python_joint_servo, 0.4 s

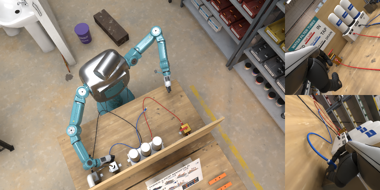R joints 82 53 -69 49 131 -73 -100, 623 -378 43, 28 20 -94, 16 95 26, 1, tips 18 35 106, 19 57 109, 6 45 62. L joints 38 110 -30 132 79 -19 17, 478 339 179, 36 -5 -93, -81 47 -34, 14, tips 18 -27 106, 17 -67 108, 6 -43 74. Torso joints 202. Base. Camera 960 -244 1897, -32 21 -93, 62 79 -3
right.servo_j([1.427, 0.923, -1.201, 0.855, 2.289, -1.267, -1.751])
right.gripper.move(0.001)
right.move_thumb(0.018, 0.035, 0.106)
right.move_index(0.019, 0.057, 0.109)
right.move_middle(0.006, 0.045, 0.062)
left.servo_j([0.668, 1.928, -0.528, 2.310, 1.383, -0.338, 0.296])
left.gripper.move(0.014)
left.move_thumb(0.018, -0.027, 0.106)
left.move_index(0.017, -0.067, 0.108)
left.move_middle(0.006, -0.043, 0.074)
torso.move(0.202)
base.move(0.000, 0.000, 0.000)

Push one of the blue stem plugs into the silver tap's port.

right.servo_j([1.428, 0.916, -1.188, 0.845, 2.285, -1.249, -1.771])
right.gripper.move(0.000)
right.move_thumb(0.020, 0.050, 0.098)
right.move_index(0.022, 0.042, 0.098)
left.servo_j([0.666, 1.925, -0.526, 2.309, 1.383, -0.339, 0.294])
left.move_thumb(0.017, -0.026, 0.106)
left.move_middle(0.006, -0.043, 0.073)
